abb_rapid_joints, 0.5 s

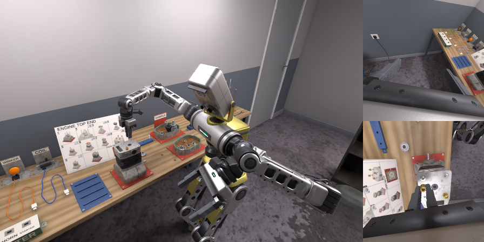R joints 127 62 -120 102 -73 90 -164, 424 -321 262, -1 0 -100, -34 94 0, 13. L joints 68 101 -33 128 -84 63 24, 404 347 421, 80 -17 -58, -21 -98 0, 110. Torso joints 389. Base. Camera 619 680 893, -42 -77 -47, -89 46 4
T_ROB_R: MoveAbsJ [126.7,61.7,-120.0,102.4,-73.0,89.7,-163.6], vmax, fine, tool0;
T_ROB_R: g_MoveTo 13.1;
T_ROB_L: MoveAbsJ [67.6,100.6,-32.6,127.8,-84.3,63.4,23.8], vmax, fine, tool0;
T_ROB_L: g_MoveTo 110.0;
Set_torso [388.7];
Set_base [0.0,0.0,0.0];

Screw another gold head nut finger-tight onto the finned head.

T_ROB_R: MoveAbsJ [126.3,61.8,-119.8,102.6,-73.2,89.4,-164.3], vmax, fine, tool0;
T_ROB_R: g_MoveTo 0.0;
T_ROB_L: MoveAbsJ [67.6,100.6,-32.7,127.7,-84.3,63.4,23.7], vmax, fine, tool0;
Set_base [0.0,-0.1,0.0];
